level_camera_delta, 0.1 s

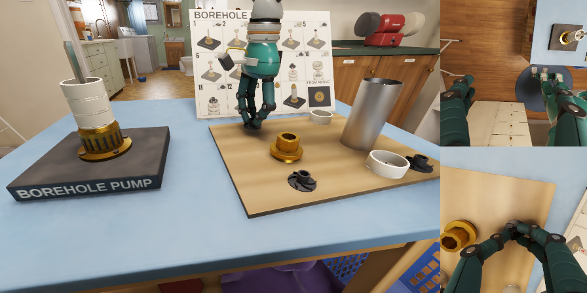R 76 160 392, -1 100 0, -42 0 91, 9, tips 0 -13 145, 12 14 146, -12 12 146. L -536 -284 82, 0 100 0, 99 0 13, 126, tips 0 75 145, 12 -74 147, -12 -74 147. Base. Head -8 31. Camera 208, 0 52 86, 100 0 0

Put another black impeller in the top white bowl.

R468465487500503500491t500509497i500494498m500493497 L500500500 B500500500
